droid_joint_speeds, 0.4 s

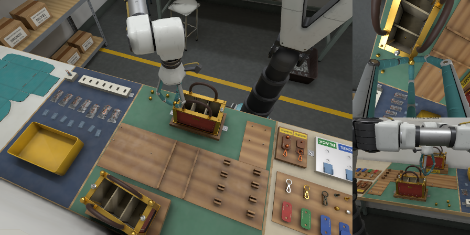R joints 88 73 -92 113 -93 86 -144, 417 -314 146, 0 0 -100, 100 6 0, 11, tips 0 -12 199, 12 6 199, -9 5 199. Torso joints 395. Base. Camera 773 -84 740, -44 -28 -86, -49 87 -4

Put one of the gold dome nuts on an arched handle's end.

[-0.02, -0.01, -0.01, -0.01, -0.01, -0.02, 0.00, 1.00, 0.000, 0.000, 0.000, 0.000, 0.000, 0.000, 0.000, 0.000, 0.000, 0.000, 0.000, 0.000, 0.000]
